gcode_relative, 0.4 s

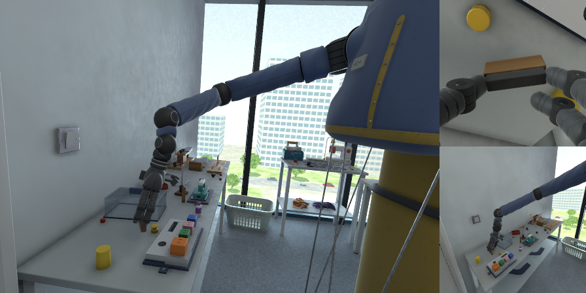R 844 -142 96, 28 10 -95, -17 98 6, 52, tips 0 -38 177, 15 42 178, -15 31 177. Base. Camera 700 582 464, -16 -98 -15, -99 15 7

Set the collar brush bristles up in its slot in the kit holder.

G91 G1 X-57.5 Y-16.1 Z23.9 A3.0 B-5.2 C-15.5 S35.3
M100 (thumb) 0.0 3.4 -0.3
M100 (index) 0.0 -2.3 -0.1
M100 (middle) 0.0 -3.2 0.1
